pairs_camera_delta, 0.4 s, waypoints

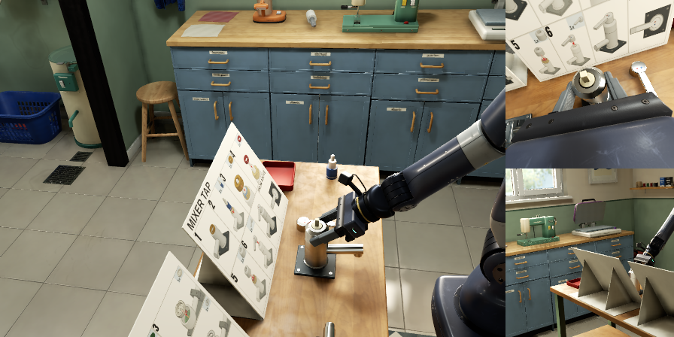R 154 151 1059, -73 45 52, 21 -58 79, 56. Camera 1649, -6 -82 -58

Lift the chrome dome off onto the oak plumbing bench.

position x=-2 y=-27 z=-21 rotation rx=-0.1 ry=+0.0 rz=+0.1 grip=-10
